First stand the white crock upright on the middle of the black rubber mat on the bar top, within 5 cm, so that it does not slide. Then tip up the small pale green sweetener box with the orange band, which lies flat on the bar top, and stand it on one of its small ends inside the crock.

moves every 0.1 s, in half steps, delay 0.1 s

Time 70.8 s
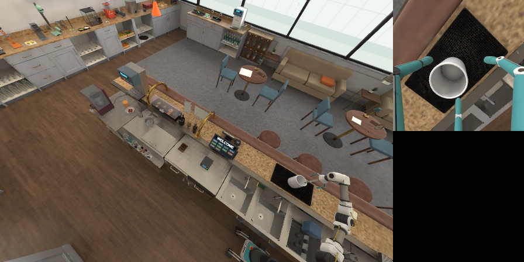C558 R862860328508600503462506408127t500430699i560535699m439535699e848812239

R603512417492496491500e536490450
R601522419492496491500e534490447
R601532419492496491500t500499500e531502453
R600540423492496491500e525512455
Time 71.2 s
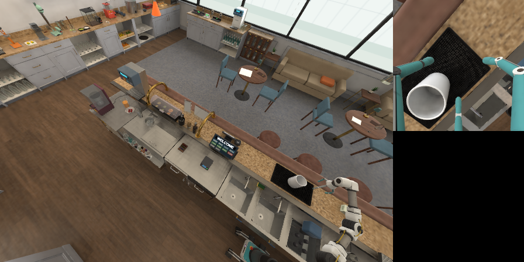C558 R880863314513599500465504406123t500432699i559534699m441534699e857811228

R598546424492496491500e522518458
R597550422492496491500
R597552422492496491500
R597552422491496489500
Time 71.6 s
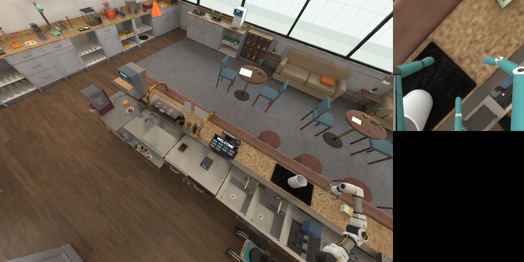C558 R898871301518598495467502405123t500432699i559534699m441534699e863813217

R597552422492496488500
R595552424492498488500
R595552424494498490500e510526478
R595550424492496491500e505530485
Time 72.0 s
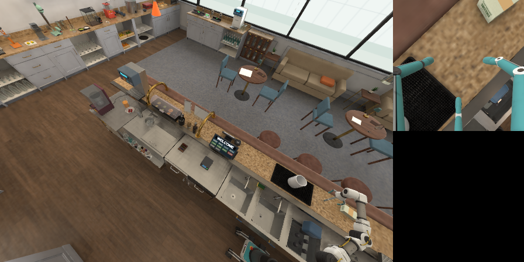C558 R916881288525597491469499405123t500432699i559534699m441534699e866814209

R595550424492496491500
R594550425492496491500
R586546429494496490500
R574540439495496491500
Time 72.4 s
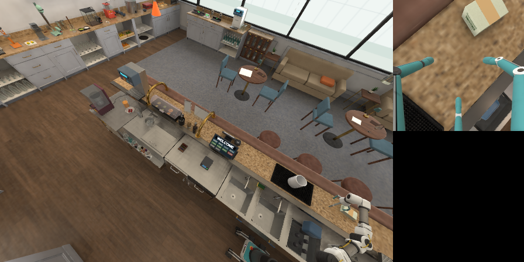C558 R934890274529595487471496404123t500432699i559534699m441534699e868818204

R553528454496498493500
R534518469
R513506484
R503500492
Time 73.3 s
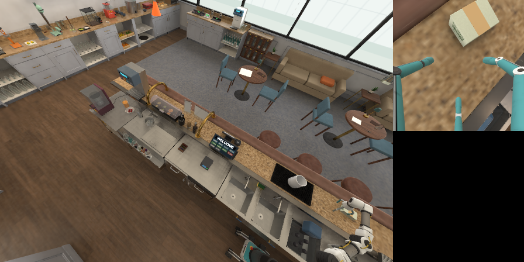C558 R945896266533593486472495404123t500432699i559534699m441534699e869821201

B482496500
B468492501
R503502497500500500500 B456489501
R502502499 B446487501
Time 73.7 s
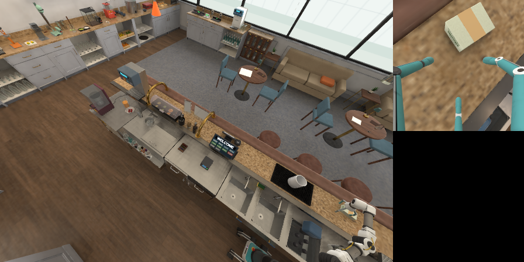C558 R952895263534593486472495404123t500432699i559534699m441534699e875821199

B439485501
B435484502
B435484502
B437486501
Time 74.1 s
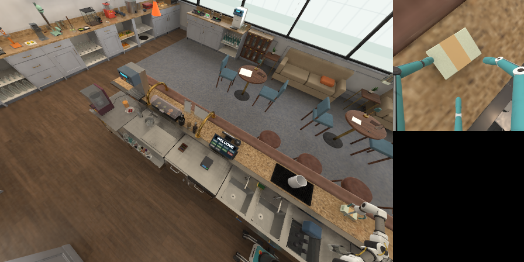C558 R976896256534593486473495404123t500432699i559534699m441534699e897821192

B443487501
B451489501
B462491501
B474494500
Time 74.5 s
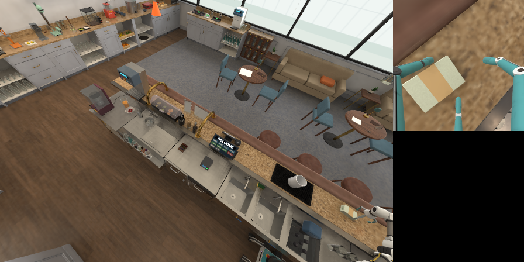C558 R998896248533593486473495404123t500432699i559534699m441534699e920821182

B487497500
hold
hold
hold
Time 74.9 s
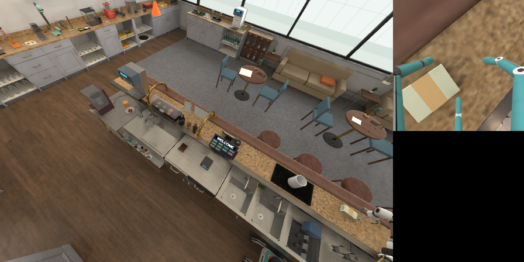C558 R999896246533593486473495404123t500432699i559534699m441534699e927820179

hold
hold
hold
hold
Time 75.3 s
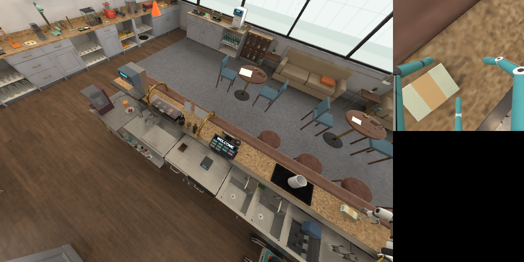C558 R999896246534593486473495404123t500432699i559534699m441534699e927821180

hold
hold
R495504497t500502500i497498500m503499500
R493512498500498500500t500507501i491495501m508495501
R493528498500496500500t500502500i498499500m501499500
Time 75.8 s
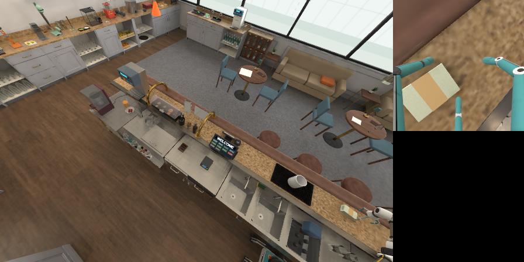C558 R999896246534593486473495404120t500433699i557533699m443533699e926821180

R493542501t500506500i493496500m506496500
R494550500502496499500t500499500i503502500m498501500
R494548500t500502500i498499500m502499500
R494536500t500505500i496498500m504498500
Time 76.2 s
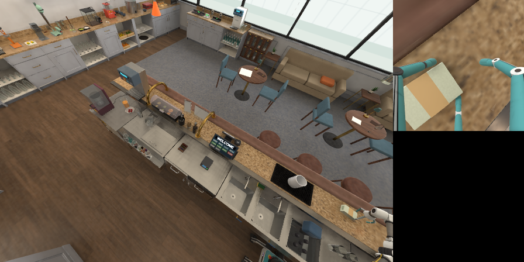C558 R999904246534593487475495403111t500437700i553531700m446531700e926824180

R495524497t500504500i496498500m504498500
Rt500505500i496498500m504498500
Rt500502500i497498500
R496498498t500507500i492495500m508495500
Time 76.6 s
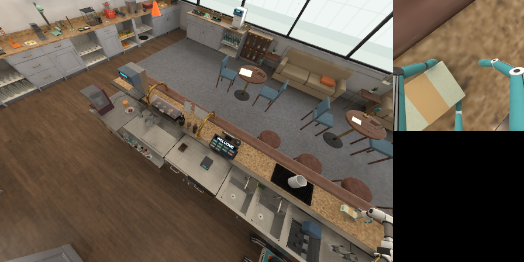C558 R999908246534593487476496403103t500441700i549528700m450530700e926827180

Rt500507500i492495500m508494500
Rt500509500i492495500m510493500
Rt500509499m509492499
Rt500506500i499500500m506492500
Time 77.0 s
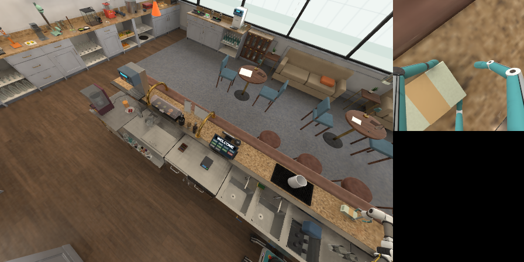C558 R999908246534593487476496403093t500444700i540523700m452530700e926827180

Rt500504500i503502500m504493500
Rt500503500i504502500m502493500
Rt500503500i504502500m501494500
Rt500503500i503502500m501495500
R494496500t500503500
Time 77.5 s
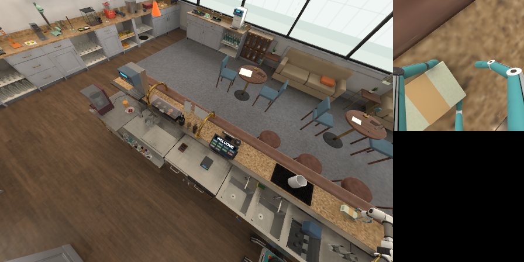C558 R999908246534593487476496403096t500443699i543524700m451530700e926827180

R493496501t500502500i502501500m502496500
hold
Rt500503500m503496500
Rt500506500i497498500m506494500
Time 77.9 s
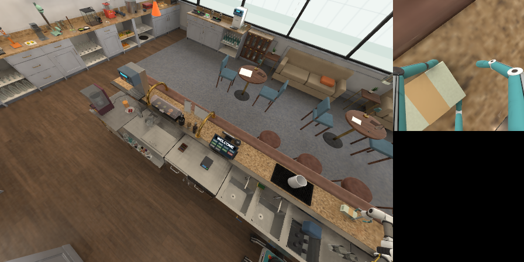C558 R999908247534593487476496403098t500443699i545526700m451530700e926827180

Rt500508500i494497500m509492500
hold
R490490495499498498500t500506500i499499500m506493500
R485476492t500504500i502501500m504494500
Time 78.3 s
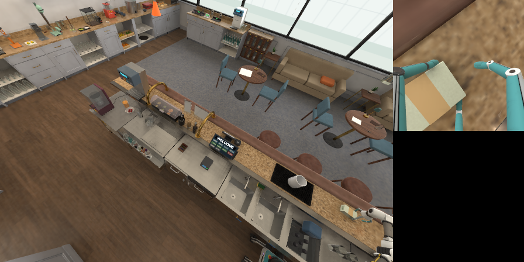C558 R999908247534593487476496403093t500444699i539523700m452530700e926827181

R474454485497494500500i504502500m503494500
R463428479496490501500t500503500m502495500
R456414480494488502500i503502500m502496500e509464471
R452406491493486504500t500502500e505464485
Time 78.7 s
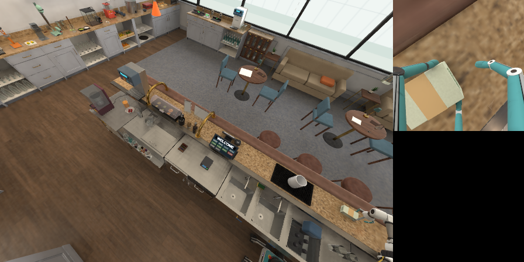C558 R997901245535593487480494402096t500444699i543525700m450529700e928823175

R451416508492488507500i502501500m503497500
R454426523491490508500t500504500i499499500m506495500
R456444535490492506500t500507500i495497500m510493500
R460462537490494506500t500508500i493496500m511492500
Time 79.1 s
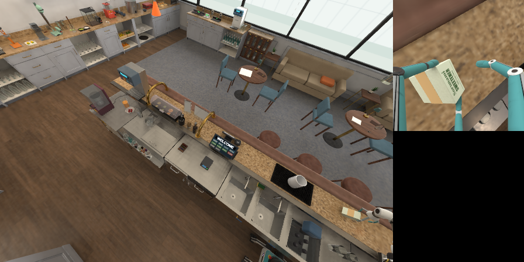C558 R990887246533593485487489401097t500443699i544525700m450529700e928817173

R463482534491496505500t500507500i496498500m509493500
R472496526494498505500t500505500i500501500m505493500
R474506519t500504500i503502500m503493499
R477508517497500503500t500503500i504502500m502494499
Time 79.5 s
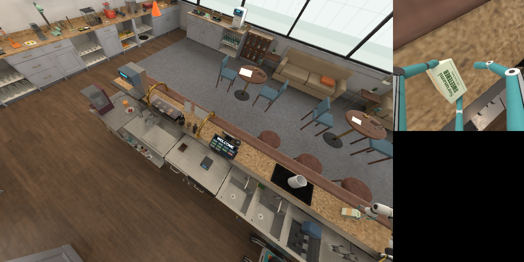C558 R985884251530593481490483402092t500444700i539523700m452530700e926813180

R478506514i504502500m502495500
R482504513498500501500t500502500m502495500
R488504508t500501500i501500500m501498500
R493502504t500501500i498499500m501500500
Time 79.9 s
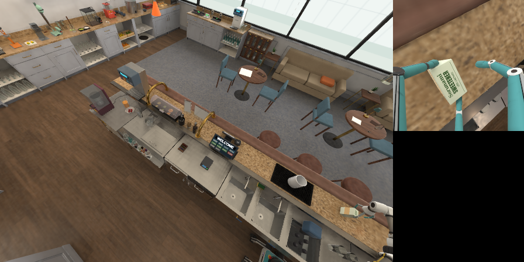C558 R982885254529594480490482402096t500444699i543525700m451530699e925814184

Rt500499500i499500500m500501500
Rt500498500i500501500m499500500
R496494498t500497500i502501500m498500500
R496488498t500497500i503501500m498501500
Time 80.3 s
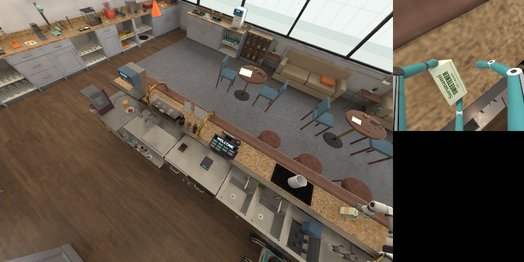C558 R981886255529594480490482402098t500442699i543525700m450532699e925814185

R497472497t500494500i510505500m494503500
R496456495t500496500i511506500m495502500
R495446497503502500500t500507500i496498500m506495500
R494448500508508501500t500512500i490494500m510492500
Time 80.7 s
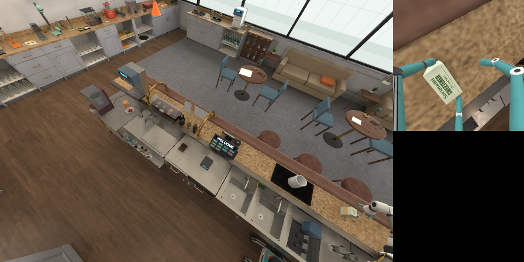C558 R982881254529594480490482402113t500437700i552530700m444534699e925812184

R494460502514514501500t500512500m510493500e498498504
R494476502521520503500t500505500m509494500e503514495
R493490504527526503500t500505500i498499500m505497500
R491498505529528504500t500501500i499500500m501500500
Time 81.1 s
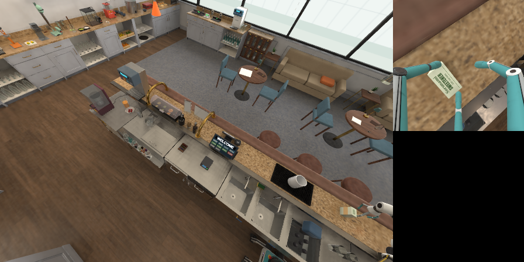C558 R981876255527595486482491402085t500450700i542524700m457525699e926810182

R491502505531530502500t500506500i493496499m505497500
R490502506532530504500t500502500i499500500m501499500
R490502506532530504500t500505500i495497500m506496500
R491502505532530504500t500499500i503502500m499501500
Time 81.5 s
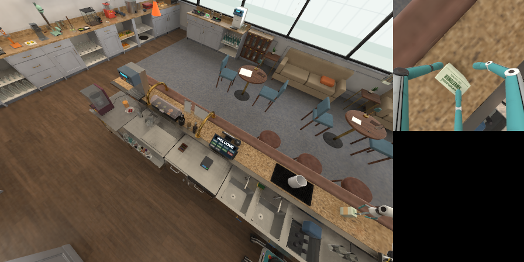C558 R980876257523597499465508407077t500455700i538522699m461522699e928814175

R488502505531530502500m499501500
R490502503531530502500
R488502505529528504500
R491502505529526504500
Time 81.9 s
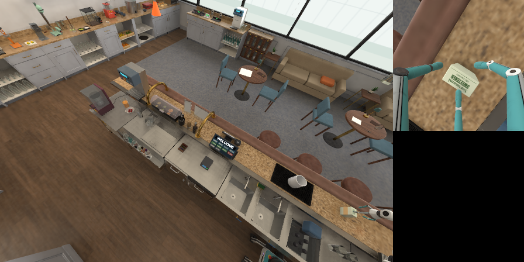C558 R979877259523596513449524418079t500454700i540523699m460523699e929820167

R491502505525522505500
R493500504518516503500e497534487
R494498502511510501500
R496498501506506500500
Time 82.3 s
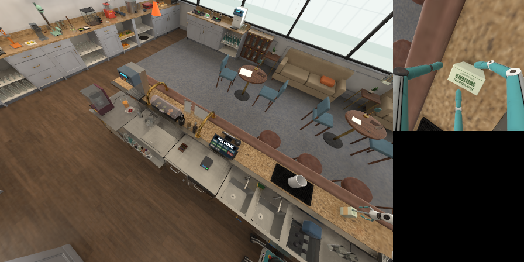C558 R978878261523594524438533429079t500454700i540523699m460523699e930825160

hold
R494498500
hold
hold
hold
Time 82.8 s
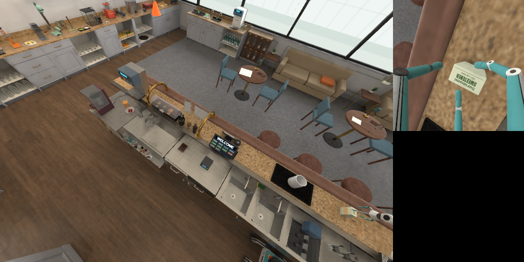C558 R978878261523594525437534430079t500454700i540523699m460523699e930827160

R494498500500496500500t500503500i498498500m502499500
R494500500500492500500t500504500i496497500m504497500
R491504502500484500500t500507499i491494499m509494499
R489508502500478500500t500501500i498499500m502499500e496524514
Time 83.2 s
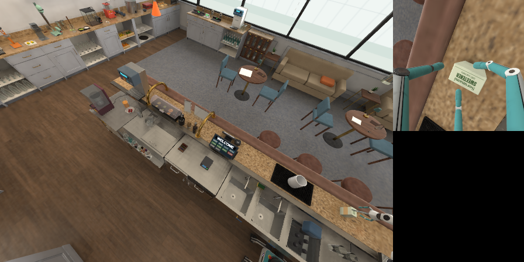C558 R978878261522594525439534429073t500457700i537521699m463521699e930827159

R489514502500478500500t500498500i502501500m498502500e493538514
R489520502500482500500i504503501e490548516
R491522502500488500500e490542516
R493522501t500503500i497499500m502498500e492534518
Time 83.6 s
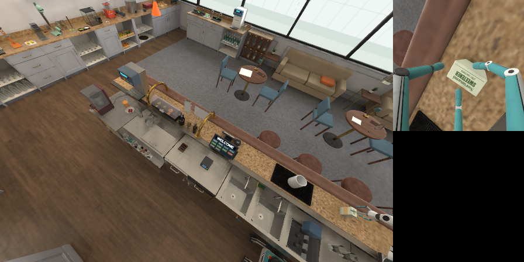C558 R976881262519594528448534422073t500457699i537521699m463522699e929832160

R494516500t500509500i492495500m508495500e493526516
R496510498t500503500i497498500m503498500e495518515
Rt500507499i491495499m509495499e496510514
Rt500503500i497498500m502499500
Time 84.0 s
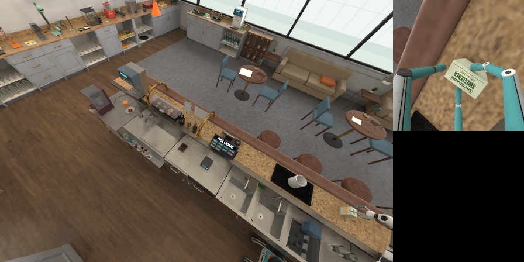C558 R976885262518594528449534421062t500462699i532519700m468518699e928837160

Rt500503500i497498500m503498500
R497498500t500504500i493496499m508496499
Rt500504499i492496498
Rt500507499i490495498m510495498
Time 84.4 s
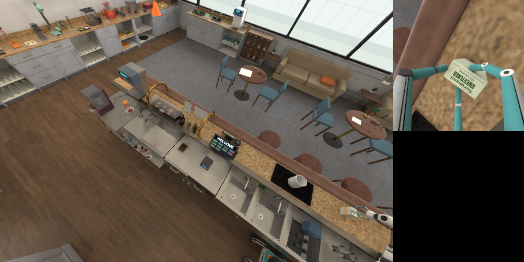C558 R976885262518594528449534421053t500468699i529516699m470516699e928838160

Rt500498500i499501500m501501500
Rt500497501i499502500
Rt500496501i499503501m502503501
hold
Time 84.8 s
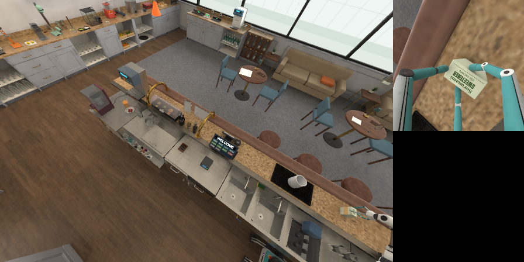C558 R976885262518594528449534421054t500468699i530516699m470516699e928838161

Ri498501500
Ri497500500m504500500
hold
Rm504499499
R497498500i496499499m504499499
hold
Rm505499499
Ri496499499
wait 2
R496488498i495499499m506499499
R494474500
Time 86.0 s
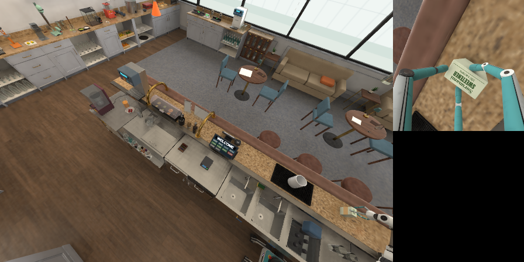C558 R976885262518594528449534421054t500467699i530517700m470517700e928838161

R484454506502498499500
R468438515i494499499
R444432530m506498499
R421432544500498500500e499476545
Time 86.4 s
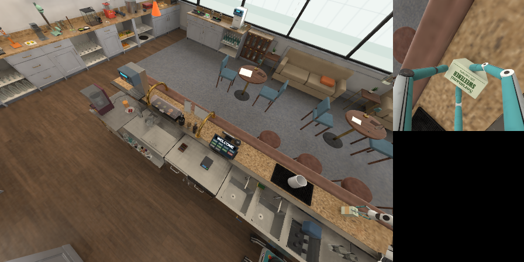C558 R973878264519594529450534421054t500467699i530517700m471517700e928835161

R401442556500496500500i494498499e497480555
R387448565500494500500i493498499m507498499e494484563
R381454567e492480567
R381454567500494500500e489480573
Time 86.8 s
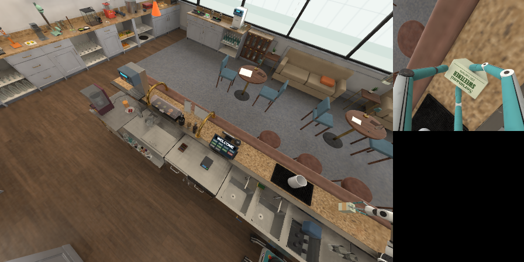C558 R957868274518594529452534420054t500467699i530517700m471517700e928831167

R383456569e485478578
R383456569500494500500e481478585
R381456570i492498499e476478589
R380454569501494502500m508498499e473476586
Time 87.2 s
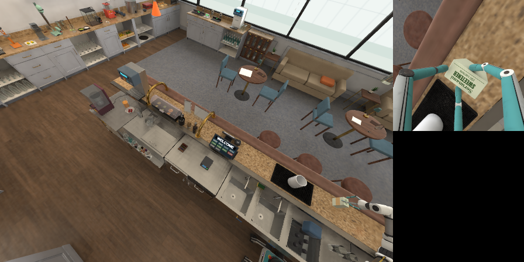C558 R938861286517594530454534418054t500467699i530517700m471517700e926828179

R380454569501494502500e469474587
R381454567e463472592
R381456567500496500500m508498498
R381456567500496500500e456452590
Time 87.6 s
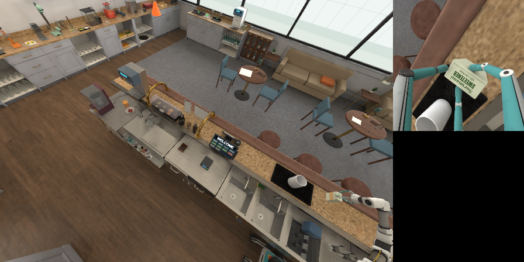C558 R918854298516594531456535417054t500467699i529517700m471517700e922823193

R380456569500494500500i492498498
R381456567500494500500i491498498m508498498
R381456567500494500500
R383456566502494499500
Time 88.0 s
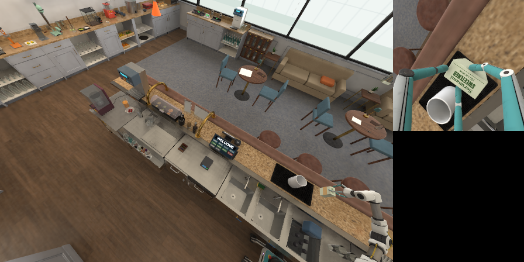C558 R898847310515594531459534415053t500467699i529516700m471516699e914815207

R392460561
R405464552503496500500i491498498m509498498
R429474537
R454480523
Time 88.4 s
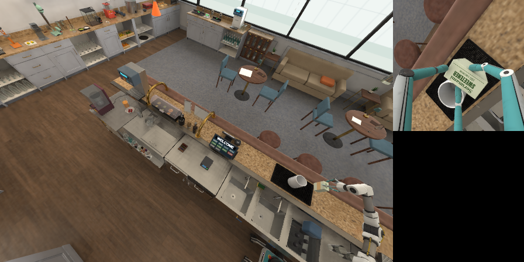C558 R880841321515594531461534415053t500467699i529516700m471516699e902812222

R477488510500498500500m509498499
hold
Ri490498498
Rm510498498
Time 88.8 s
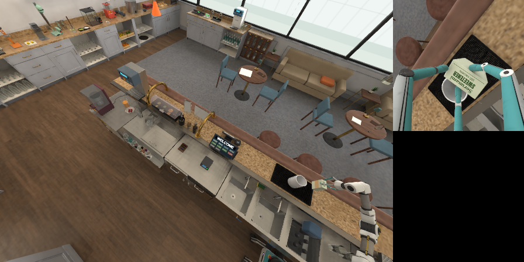C558 R875840323514594531462534414053t500467699i529516699m471516700e897811226

hold
hold
hold
R500496494m511499498
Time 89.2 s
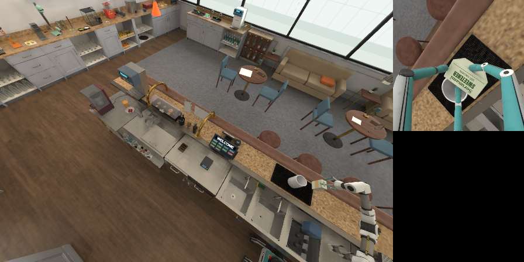C558 R875840323514594531462534414053t500467699i529516699m471516700e897811226

R502494493
hold
hold
Rm511498498
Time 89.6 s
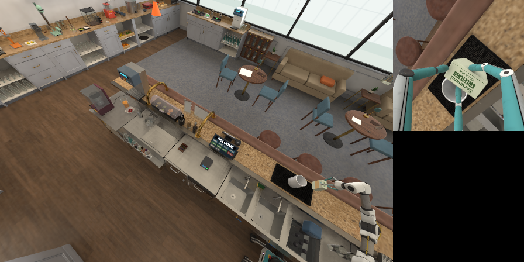C558 R876839323514594531462534414053t500467699i529516699m471517700e897811226

hold
hold
R491496502
R479496510i489499498
R454496523
